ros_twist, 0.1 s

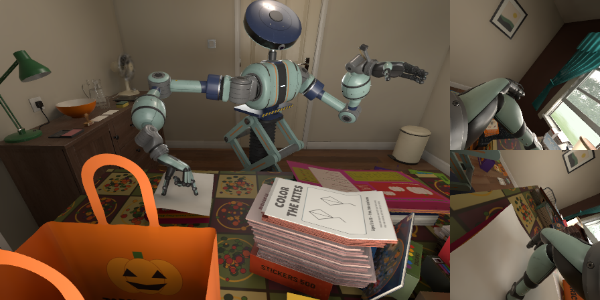R 197 -647 19, 33 -28 -90, 68 74 2, 68, tips 19 -10 124, 15 102 125, 6 44 74, -10 40 66. L 558 131 342, 66 -70 -28, -74 -66 -10, 96, tips 15 12 123, 21 -106 124, 4 -106 125, -13 -107 122. Camera 764 -913 476, -69 57 -45, 65 76 -3

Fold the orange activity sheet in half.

right_twist: {linear: {x: 0.001, y: 0.003, z: 0.112}, angular: {x: -0.01, y: 0.02, z: 0.04}}
right_gripper: {position: 0.067}
right_thumb: {thumb_x: -0.024, thumb_y: 0.004, thumb_z: 0.005}
right_index: {index_x: 0.000, index_y: 0.000, index_z: 0.000}
right_middle: {middle_x: 0.000, middle_y: 0.000, middle_z: 0.000}
right_ring: {ring_x: 0.000, ring_y: 0.000, ring_z: 0.000}
left_twist: {linear: {x: 0.000, y: 0.000, z: 0.000}, angular: {x: 0.00, y: 0.00, z: 0.00}}
left_gripper: {position: 0.096}
left_thumb: {thumb_x: 0.000, thumb_y: 0.000, thumb_z: 0.000}
left_index: {index_x: 0.000, index_y: 0.000, index_z: 0.000}
left_middle: {middle_x: 0.000, middle_y: 0.000, middle_z: 0.000}
left_ring: {ring_x: 0.000, ring_y: 0.000, ring_z: 0.000}
